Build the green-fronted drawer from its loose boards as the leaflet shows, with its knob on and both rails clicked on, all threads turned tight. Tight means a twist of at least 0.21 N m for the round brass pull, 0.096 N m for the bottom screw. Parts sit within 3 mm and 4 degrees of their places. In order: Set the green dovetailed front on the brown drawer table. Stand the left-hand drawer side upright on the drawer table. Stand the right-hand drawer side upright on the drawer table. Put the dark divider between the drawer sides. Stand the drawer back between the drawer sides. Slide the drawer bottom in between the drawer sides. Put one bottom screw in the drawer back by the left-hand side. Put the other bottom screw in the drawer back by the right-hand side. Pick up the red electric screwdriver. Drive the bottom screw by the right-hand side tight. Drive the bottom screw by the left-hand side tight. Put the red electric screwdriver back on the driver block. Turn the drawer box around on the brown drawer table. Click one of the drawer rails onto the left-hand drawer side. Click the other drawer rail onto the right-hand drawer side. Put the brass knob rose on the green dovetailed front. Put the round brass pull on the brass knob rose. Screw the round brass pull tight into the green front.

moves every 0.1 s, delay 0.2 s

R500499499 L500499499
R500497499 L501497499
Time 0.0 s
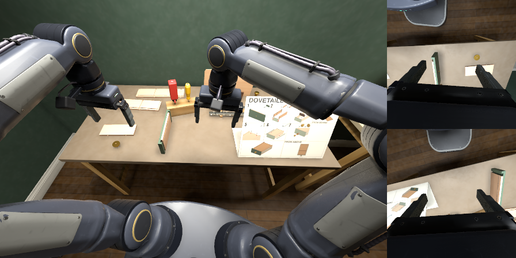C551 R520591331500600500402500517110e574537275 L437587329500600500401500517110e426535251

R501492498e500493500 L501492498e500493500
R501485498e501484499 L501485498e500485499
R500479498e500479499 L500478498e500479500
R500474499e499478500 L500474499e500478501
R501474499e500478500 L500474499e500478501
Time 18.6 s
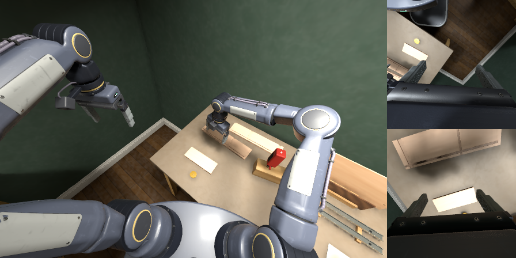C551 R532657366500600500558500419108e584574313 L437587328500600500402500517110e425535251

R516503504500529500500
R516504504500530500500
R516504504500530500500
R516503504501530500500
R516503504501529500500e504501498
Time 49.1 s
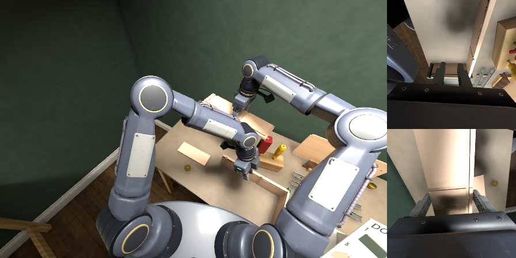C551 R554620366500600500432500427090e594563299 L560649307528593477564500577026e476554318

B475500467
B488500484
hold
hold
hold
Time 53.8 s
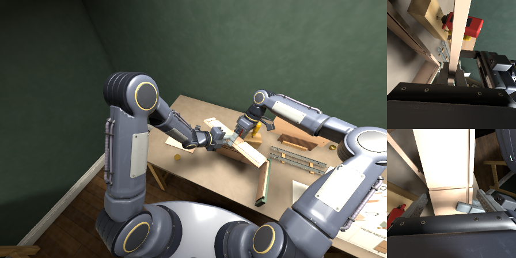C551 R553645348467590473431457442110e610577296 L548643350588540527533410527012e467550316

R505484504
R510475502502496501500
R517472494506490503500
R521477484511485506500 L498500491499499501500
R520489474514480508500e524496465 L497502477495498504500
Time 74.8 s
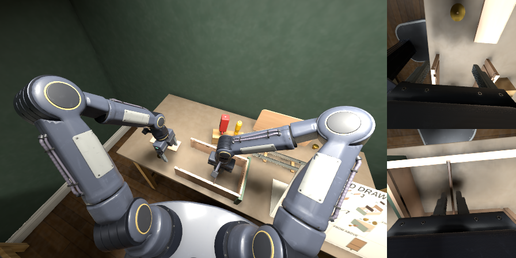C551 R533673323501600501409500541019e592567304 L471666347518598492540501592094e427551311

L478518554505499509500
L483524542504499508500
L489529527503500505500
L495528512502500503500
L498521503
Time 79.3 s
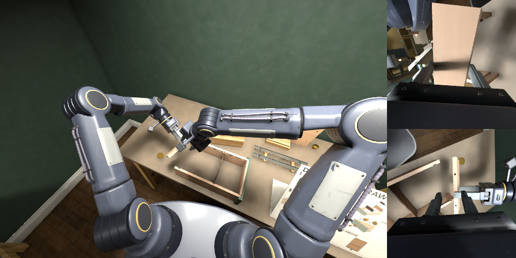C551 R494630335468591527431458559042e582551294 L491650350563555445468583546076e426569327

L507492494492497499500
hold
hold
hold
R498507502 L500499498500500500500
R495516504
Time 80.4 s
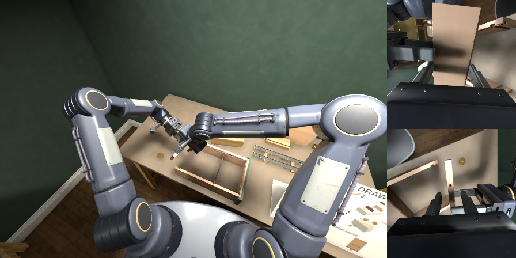C551 R491639338468591527430458559042e578554299 L495645346570542442467591527076e425570327

R499503500501500500460
L501499499
hold
R501499499500500500472
hold
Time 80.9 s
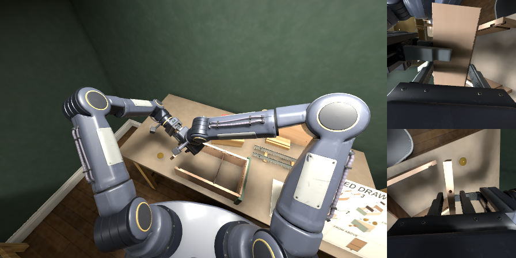C551 R489644339468591527430458558028e575555302 L495645346570542442467591527076e425570327

hold
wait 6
L500499499500500500524
hold
hold
hold
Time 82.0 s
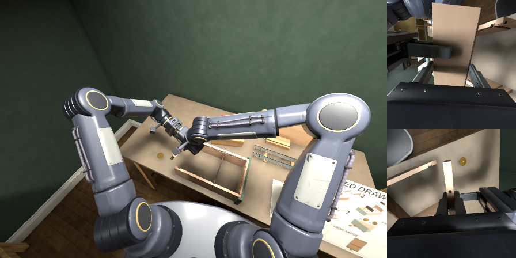C551 R489644339468591527430458558012e575555302 L495645346570542442468591527076e425570327

hold
hold
L496497502
L489493508
L479487513501499503511
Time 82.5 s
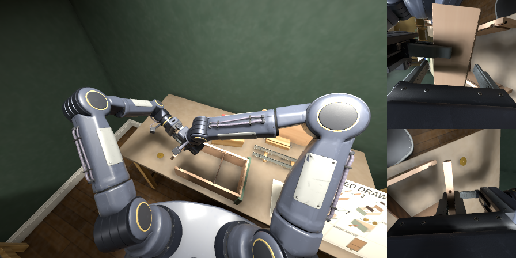C551 R490644339468591527430458558012e575556302 L495645346570542442468591527100e425570327

L470481514504497507500
R501499498 L466479508507494513500
L468481499509491519500
L469482493510490522500
L470482490510490523500
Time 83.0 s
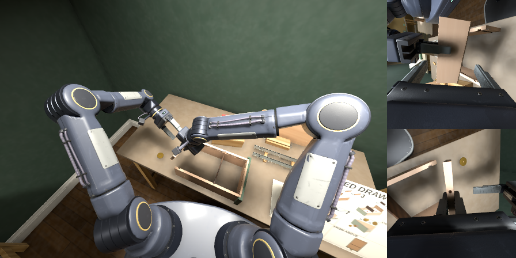C551 R490644339468591527430458558012e575555302 L480636351565559452449581531110e423558316

R499502501499498498500 L469482490510490523500
R496507503497496495500 L468482491511490523500
R492513506494493490500e484521523 L468481491511490524500
R489518508492490486500 L467480490511490524500
R487520509491489485500 L467480490510490524500
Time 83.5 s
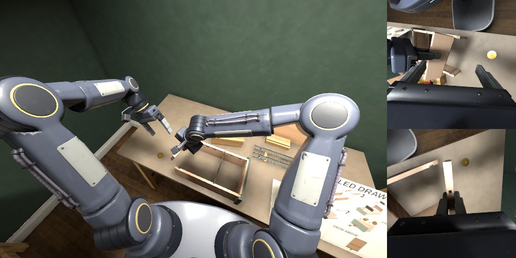C551 R488646341472593523426464557012e574557305 L464628348543586475419550531110e425543296

R488520509491488485500 L467480490510490523500
R490518508492489486500 L471482492509491521500
R492515506493492488500 L476484493508493517500
R495509504496495493500 L485489495505496511500
L494494497502498505500
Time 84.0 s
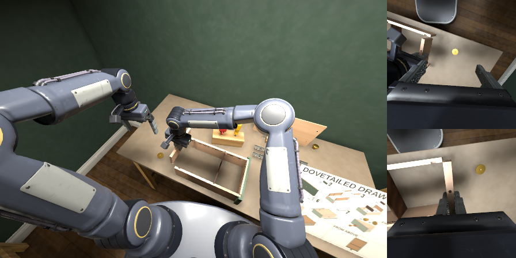C551 R482657346496600503410495544012e556572318 L447618343507600497402508520110e428535274

L500499498
hold
hold
hold
hold
R500498499 L502499498
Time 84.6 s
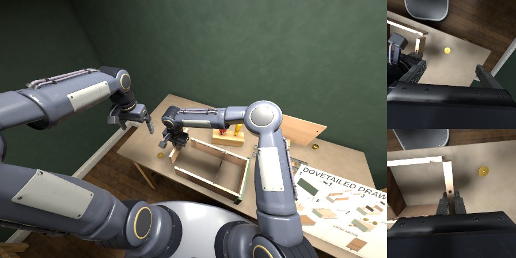C551 R481658346500600500409499541012e551575319 L445616343500600500401500517110e427534269

hold
hold
R501499499500500499500
hold
R502499498
R508500496
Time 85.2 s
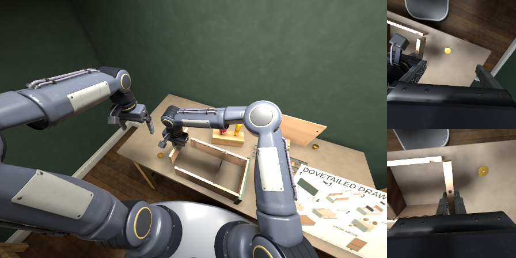C551 R481658347500600500409500541012e551575319 L445616343500600500401500517110e427534269

R515501493
R522502489e521495498
R525503488e523496498
R518505491
R506506496
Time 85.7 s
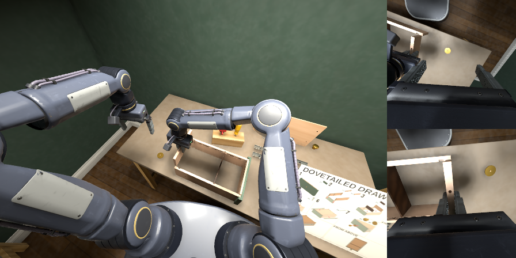C551 R488659343500600500409500541012e555573319 L445616343501600500401500517110e428534269

R501506499
R500506499
R501506499
R501505499
hold
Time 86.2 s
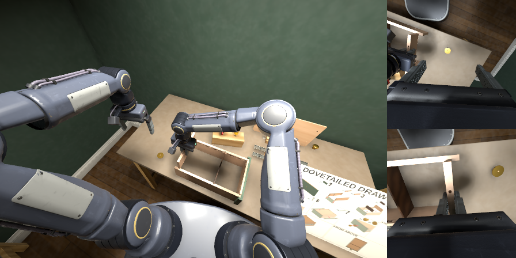C551 R491663342501600500409500541012e559574319 L445616343500600500401500517110e427534269

hold
hold
R501510499
R501522499
R501527498
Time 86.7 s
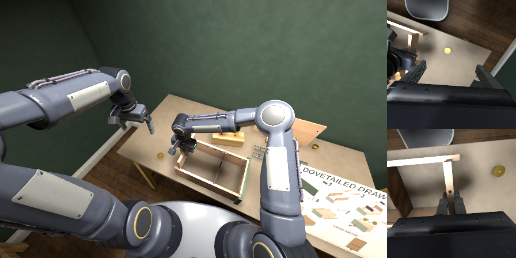C551 R491665342500600500409500541012e559574319 L445616343500600500401500517110e427534269

R501526499
R501526499e496516507 L501499498
R501525499e497517507
R501518499
R501510499
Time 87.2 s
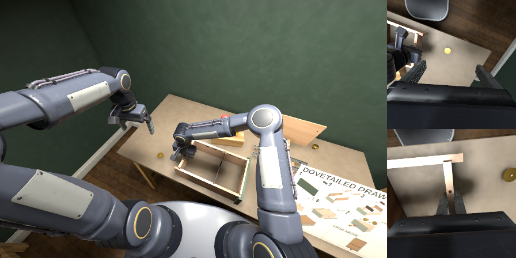C551 R491679342500600500409500541012e556581322 L445616342500600500401500517110e427534269

R501506499
R500505499
hold
hold
R501501499500501501514
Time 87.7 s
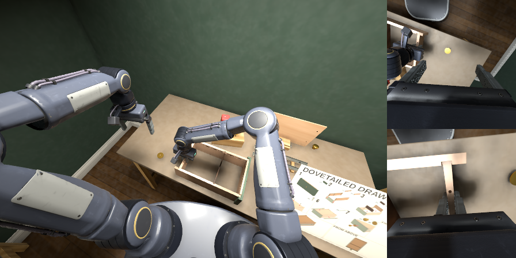C551 R491684342501600500409500541012e555585324 L445616342500600500401500517110e427534269

hold
R501501499500500500500
hold
hold
hold
R501487499
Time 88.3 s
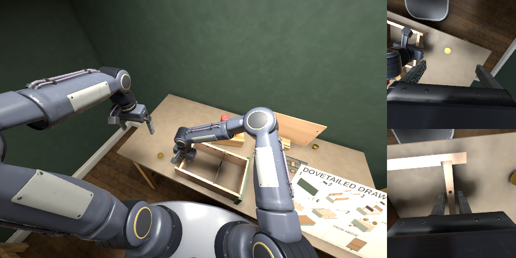C551 R491685342500600500409500541026e555585324 L445616342500600500401500517110e427534269

R501474499
R500460499
R500454498e509478490
R500454498e509480490
R501463499e507485492
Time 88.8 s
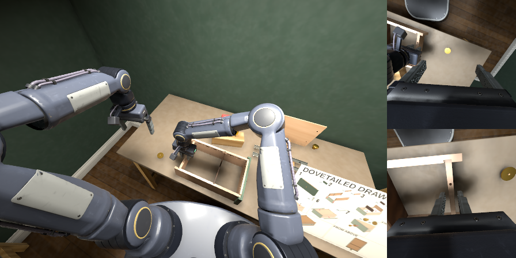C551 R491673342500600500409500541026e556580322 L445616342500600500401500517110e427534269

R501479499
hold
hold
hold
hold
hold
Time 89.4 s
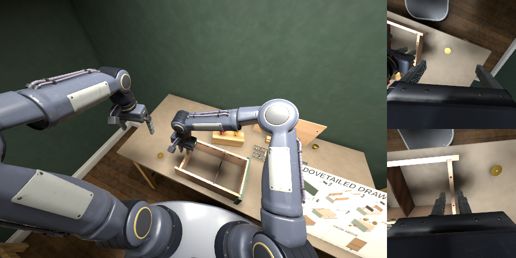C551 R491660342500600500409500541026e559573318 L445616342500600500401500517110e427534269

R501500499
hold
R501500499
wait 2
B499498504
B497492515
B494484531
B491476547
B490470559
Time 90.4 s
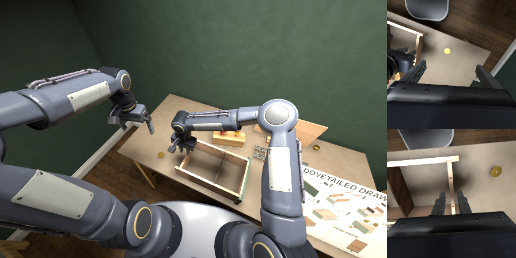C551 R491661342500600500409500541026e560573318 L445616342501600500401501517110e428534269

B489465567
B488464569
B488465569
B489469562
B491474551
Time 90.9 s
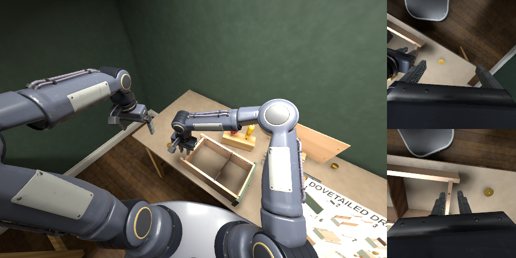C551 R491660342500600500409500541026e560573318 L445616342500600500401500517110e428534269

B493481536
B496489521
hold
hold
hold
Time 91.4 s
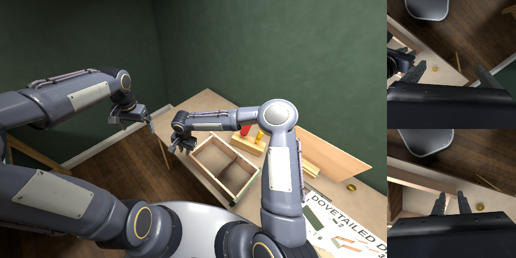C551 R491660342500600500409500541026e559573319 L445616343500600500401500517110e427534270

hold
hold
hold
hold
R516497499500497500508
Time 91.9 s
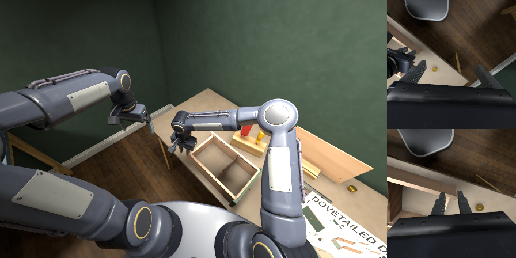C551 R491660342500600500409500541026e559573318 L445616342500600500401500517110e427534269

R533494499500494500500
R549491500500491500500
R557490500500489500500e549491483
R561489500500489500500e551493480
R562489500500489500500e549493475
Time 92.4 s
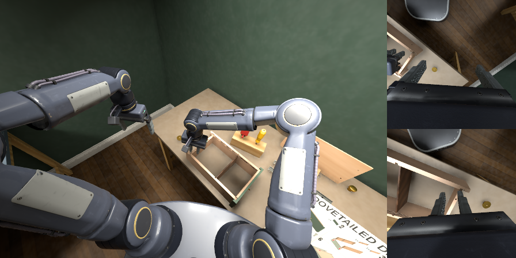C551 R506658342500600500405500532030e570569315 L445616342501600500401500517110e427534269

R563489500500488500500e546492471
R561490499500488500500e541493470
R561490499500489499500e537494468
R561490500499489499500e533496468
R561489500499488500500e530497467
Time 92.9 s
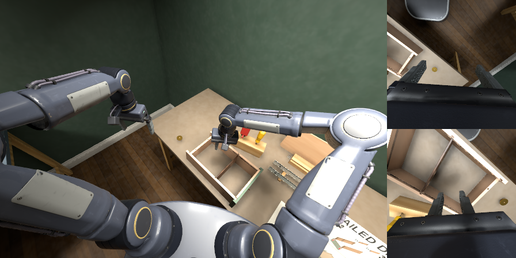C551 R538653343499600501401499511034e595565301 L445616342501600500401500517110e427534269

R562489500500488500500e527497466
R563490500500488499500e524498467
R561490500500488499500e520500471
R562489500500488500500e518500472
R561489500500488500500e515502475
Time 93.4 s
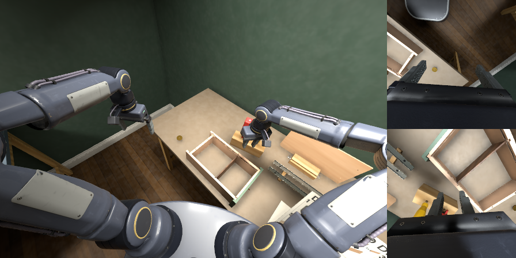C551 R571647343500600500401500489034e611563283 L445616342500600500401500517110e427534269

R562489500500489499500e513504479
R561490500500488499500e512506483
R560490500500488499500e511507486
R562490500500488500500e511510489
R561489500500488500500e510512493
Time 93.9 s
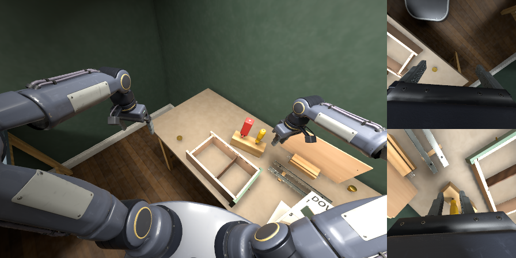C551 R604642344500600500405500468034e619565270 L445616343500600500401500517110e427534269

R561489500500488499500e509513498
R561489500500488499500e509514502
R561490500500489499500e508516507
R562490500500489499500e506518512
R560491500500488499500e504520518
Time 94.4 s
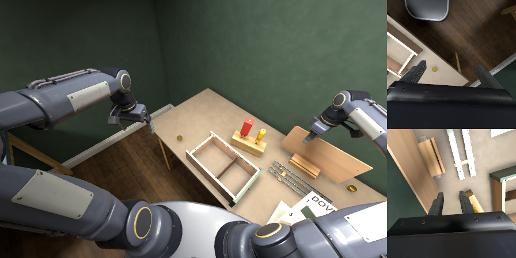C551 R640636344499600500415499447034e625573267 L445616343500600500401500517110e427534270

R555495501500489499500e502522523
R547503501500491499500e500523525
R527512500500494499500e501518515
R509515500
R500510500
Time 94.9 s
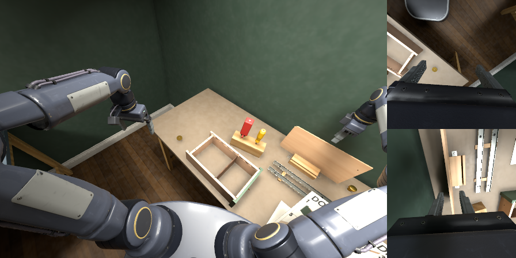C551 R665635344499600500425499434034e626582276 L445616342500600500401500517110e427534269

hold
hold
hold
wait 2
R497499499
hold
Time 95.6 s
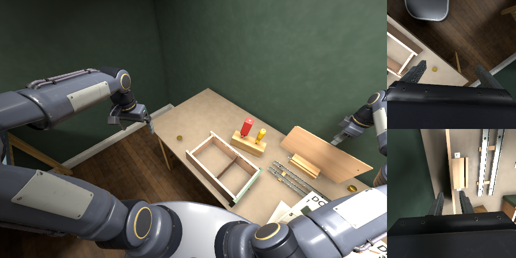C551 R666639344500600500426500433034e627584277 L445616342500600500401500517110e427534269

hold
hold
R499505499
R498512499
R498515499
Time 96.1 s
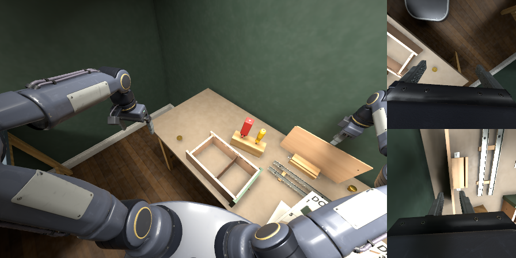C551 R666639344500600500426500433034e627584276 L445616342500600500401500517110e427534269

R499515499
R499515499
R499515499
R499514499
R499513499501500500466
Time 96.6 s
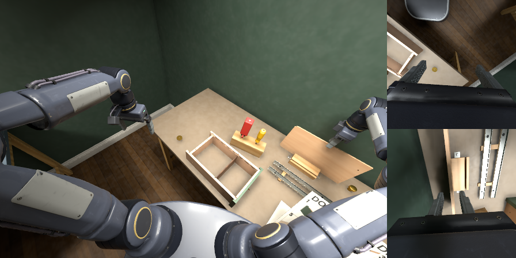C551 R666647344500600500426500433034e628587275 L445616342500600500401500517110e427534269

R498508499
R499502499
hold
R499499499
hold
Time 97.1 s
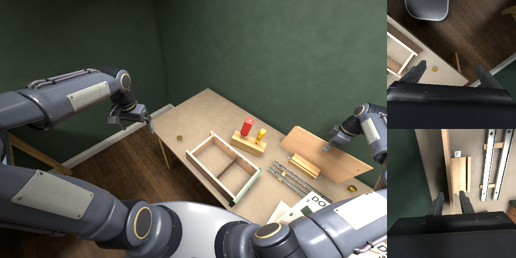C551 R665652344500600500426500433034e629588275 L445616342500600500401500517110e427534269

hold
hold
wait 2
R499492499 L490492501499495496460
R499485499 L479484503497490493460
R498474500 L469477505495486489460
